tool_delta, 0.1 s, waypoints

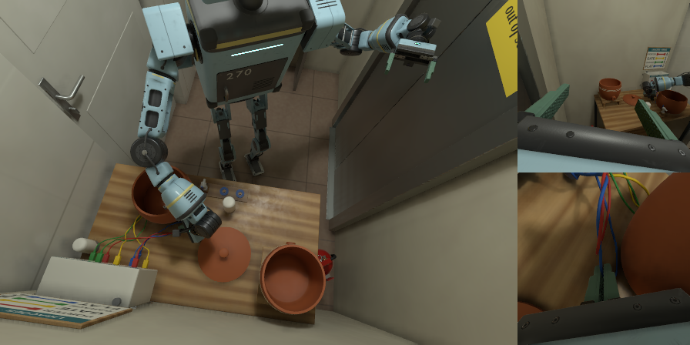R -228 1071 176, -59 80 7, -44 -39 81, 3. L 525 619 601, -40 7 -91, -89 19 41, 110. Base. Camera 1103, 7 93 37, 100 -7 0

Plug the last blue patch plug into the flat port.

R470470465510501494502 L500499499500501501500 B500500500
